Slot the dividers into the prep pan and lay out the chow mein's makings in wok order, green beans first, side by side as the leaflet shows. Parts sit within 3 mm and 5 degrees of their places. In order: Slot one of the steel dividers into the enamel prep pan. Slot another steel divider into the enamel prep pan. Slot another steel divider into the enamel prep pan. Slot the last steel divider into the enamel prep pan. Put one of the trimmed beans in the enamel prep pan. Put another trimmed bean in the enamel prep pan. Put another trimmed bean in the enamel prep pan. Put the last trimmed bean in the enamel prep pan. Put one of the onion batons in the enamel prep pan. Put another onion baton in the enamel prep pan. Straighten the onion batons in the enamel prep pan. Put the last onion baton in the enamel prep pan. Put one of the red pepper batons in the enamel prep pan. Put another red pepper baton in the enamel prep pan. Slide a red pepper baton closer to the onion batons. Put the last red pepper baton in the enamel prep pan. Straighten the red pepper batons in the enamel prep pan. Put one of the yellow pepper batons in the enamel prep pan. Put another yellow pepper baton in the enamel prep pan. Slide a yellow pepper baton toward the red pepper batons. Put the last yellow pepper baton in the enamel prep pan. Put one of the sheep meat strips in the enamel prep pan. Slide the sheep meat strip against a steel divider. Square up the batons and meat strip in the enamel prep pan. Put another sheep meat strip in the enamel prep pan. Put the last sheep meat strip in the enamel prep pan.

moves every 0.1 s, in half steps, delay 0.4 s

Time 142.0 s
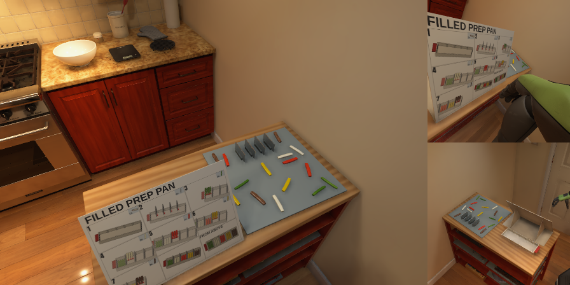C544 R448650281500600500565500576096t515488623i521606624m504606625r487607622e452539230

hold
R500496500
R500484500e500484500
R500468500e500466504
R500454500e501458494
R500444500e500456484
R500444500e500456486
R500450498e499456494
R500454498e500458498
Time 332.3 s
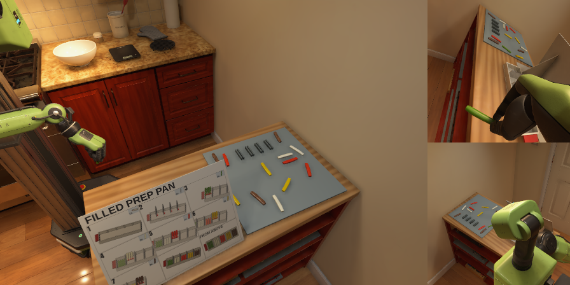C544 R390672412490599490599509492000t515536624i516553626m506545564r490542557e317601372

R499502492498496500500
R502504480494492501500
R504504468490488501500
R505506458488482503500t501508498
R510508447484476502500
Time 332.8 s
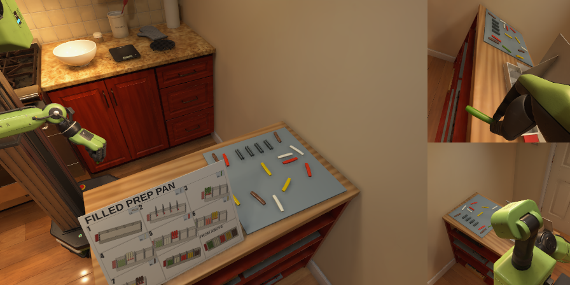C544 R390672412490599489599509492000t516536624i516553626m506545564r490542557e318600371

R517510436482472502500
R526508430484470500500
R532510427484470500500
R537512420486468500500
R540512416488470501500
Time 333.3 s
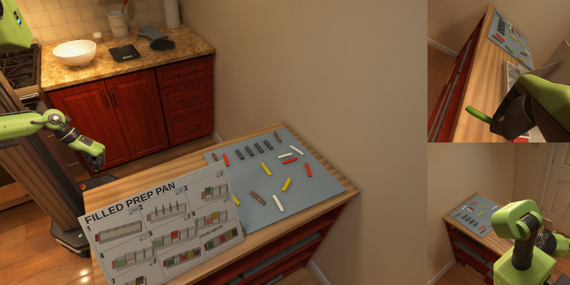C544 R392674400492597476599511508000t515536625i516553626m506545564r490542557e326589363

R539510418492474501500
R539510424494480499500
R534508433498486498500
R526504447500492496500
R518502462502496496500
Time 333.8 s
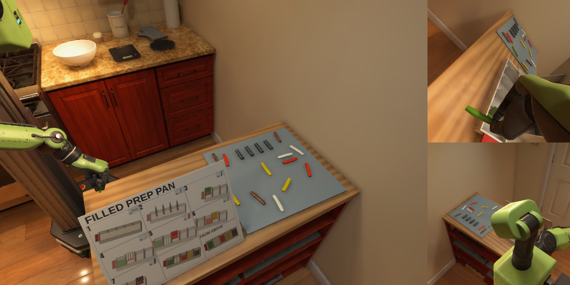C544 R402677378500593462593514534000t515536625i516553626m506545564r490542557e340574356

R513502475
R506500487
hold
hold
hold
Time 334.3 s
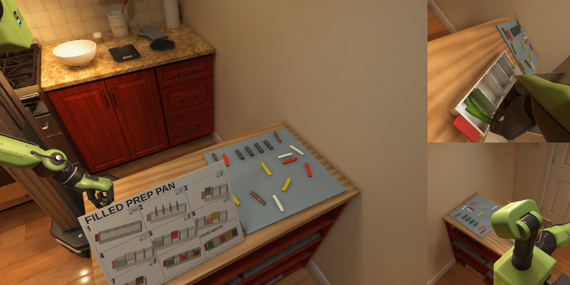C544 R410678363506592462589512544000t515536625i516553626m506545564r490542557e344572356

R502506500500500496500
R506512501503500492500
R508522503505502491500
R508530503505502489500
R506540505501502488500
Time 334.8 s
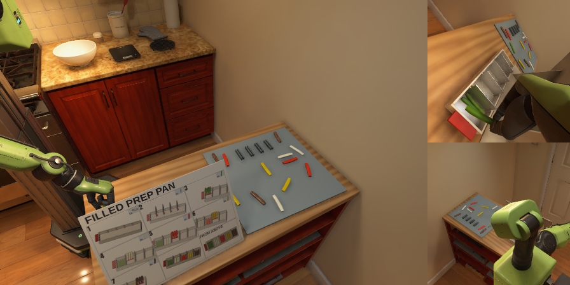C544 R411679362507592462589511544000t515536625i516553626m506545564r490542557e343573356

R505544507497500488500
R505542507497500492500
R502538504497502494500
R500528504496502498500
R500520504496500498500
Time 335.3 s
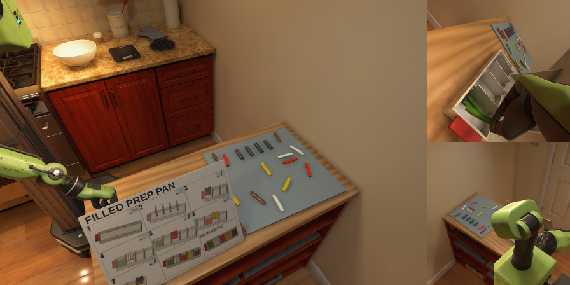C544 R412688363516592464590501543000t515536625i516553626m506545564r490542557e334590362

hold
R500502500
hold
hold
Rt501506498i501494498
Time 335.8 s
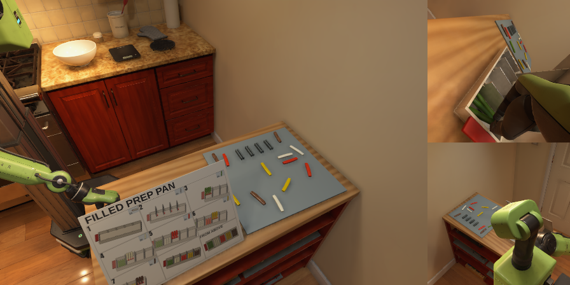C544 R413695364518591462591500542000t515536625i516553626m506545564r490542557e331599368

R500500500500500500500t500502499i500498499
Rt500499500i500501500
Rt500498500i500502500
Rt500497500i499503500
Rt500495500i499504500
Ri499506500m500500502r500499504
Rm500497505r500499505
Ri500503500m500499504r500499506
